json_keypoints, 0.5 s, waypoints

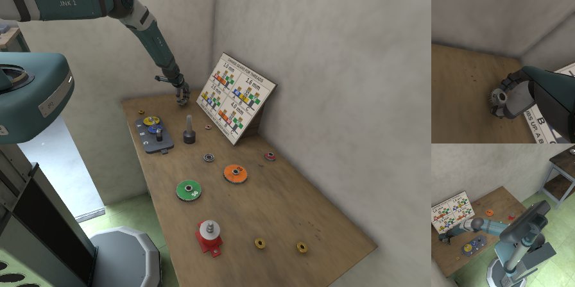R 488 546 32, 0 0 -100, 63 77 0, 41, tips 15 19 124, 24 74 125, 6 74 125. Base. Camera 373 -461 571, 24 73 -64, 97 -25 8
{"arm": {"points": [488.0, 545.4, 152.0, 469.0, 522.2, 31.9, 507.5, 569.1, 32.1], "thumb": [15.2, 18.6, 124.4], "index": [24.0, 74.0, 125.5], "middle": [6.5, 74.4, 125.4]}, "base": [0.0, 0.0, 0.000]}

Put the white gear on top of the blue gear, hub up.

{"arm": {"points": [385.9, 382.7, 213.2, 370.6, 365.5, 93.2, 401.2, 399.3, 93.1], "thumb": [16.2, 31.4, 122.3], "index": [23.1, 66.5, 124.3], "middle": [6.5, 69.3, 124.2]}, "base": [-0.1, 0.0, 0.001]}
